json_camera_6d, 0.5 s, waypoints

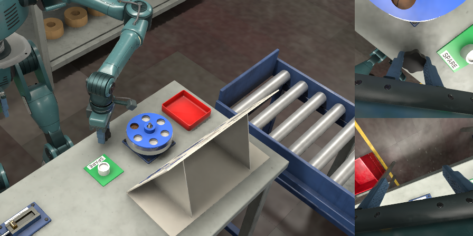R -521 6 1281, -7 68 73, 83 -37 43, 110. L -225 49 1454, -8 68 73, -18 71 -68, 38. Base. Camera 1151, 7 -68 -73
{"right": {"position": [-0.521, 0.006, 1.281], "rotation": [-0.560, -0.635, 0.532, 0.825, -0.371, 0.426], "gripper": 0.110}, "left": {"position": [-0.225, 0.049, 1.454], "rotation": [0.981, 0.183, -0.066, -0.179, 0.713, -0.678], "gripper": 0.038}, "base": [0.000, 0.000, 0.000]}

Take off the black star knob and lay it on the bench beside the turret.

{"right": {"position": [-0.521, 0.006, 1.281], "rotation": [-0.560, -0.635, 0.532, 0.826, -0.370, 0.426], "gripper": 0.110}, "left": {"position": [-0.225, 0.061, 1.467], "rotation": [0.981, 0.183, -0.066, -0.179, 0.713, -0.678], "gripper": 0.026}, "base": [0.000, 0.000, 0.000]}
